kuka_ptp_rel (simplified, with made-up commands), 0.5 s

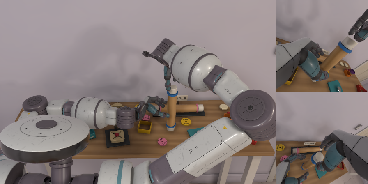R joints 30 127 24 116 94 -74 75, 656 -406 302, 1 1 -100, 82 -57 0, 59, tips 21 18 153, 34 98 155, 9 98 154. L joints 122 9 -88 114 21 -69 150, 651 -368 143, 17 -88 -45, -98 -18 -1, 69, tips 21 -13 153, 34 -103 155, 9 -103 155. Torso joints 276. Camera -388 -297 1015, 81 5 -59, 3 -100 -3

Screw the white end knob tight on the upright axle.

R: PTP_REL {A1 5.89, A2 -4.05, A3 -1.99, A4 -5.47, A5 1.13, A6 -4.39, A7 -10.11}
R: GRIP(59.5)
L: PTP_REL {A1 2.21, A2 8.25, A3 2.19, A4 8.52, A5 3.94, A6 -0.80, A7 -0.89}
L: GRIP(69.5)
